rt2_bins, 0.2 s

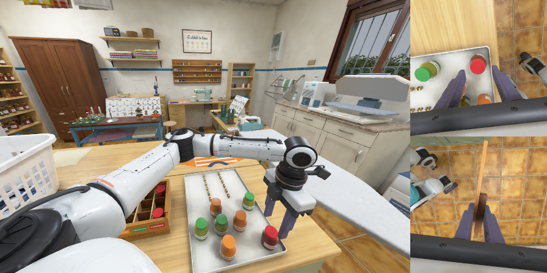R 339 -300 296, 0 -1 -100, 73 -69 0, 19. L 484 112 117, 0 0 -100, -54 -84 0, 58. Base. Head 46 25. Camera 135 66 543, 63 65 -42, 72 -70 0

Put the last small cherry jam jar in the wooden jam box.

0 128 128 128 128 128 128 255 129 128 119 128 128 128 139 128 128 128 128 128
